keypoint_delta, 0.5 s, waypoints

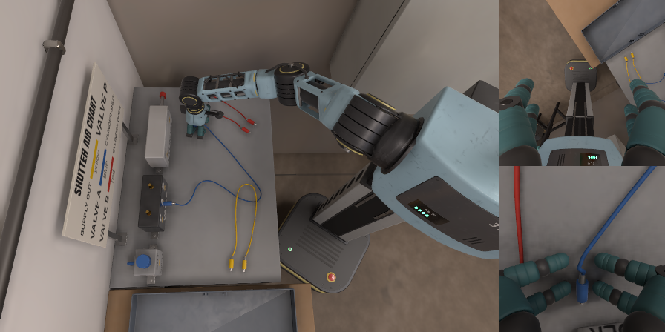R -113 994 527, 4 100 0, -17 0 -98, 24, tips 19 -20 109, 19 20 109, -19 20 109, -19 -20 109. L 250 482 -128, 0 100 0, -83 0 56, 112, tips 19 66 131, 19 -66 131, -19 -66 131, -19 66 131. Base. Camera 1847, 6 93 36, 100 -6 0

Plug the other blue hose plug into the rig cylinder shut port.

R501505500498499491501499510t500505500i500495500m500495500r500504500 L500500500 B500500500
